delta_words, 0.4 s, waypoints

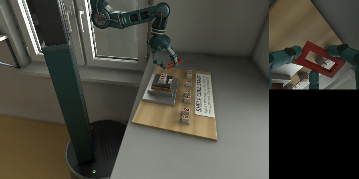R 171 395 789, 51 86 -8, 86 -50 4, 51, tips 0 -33 152, 30 17 152, -30 17 152. Base. Camera 463, 0 57 82, 100 1 0

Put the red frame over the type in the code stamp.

R left 3 up 1 near 9 tipnear 13 ccw 33 tipleft 9 close 15t500504499i495496499m506497498 B500500500
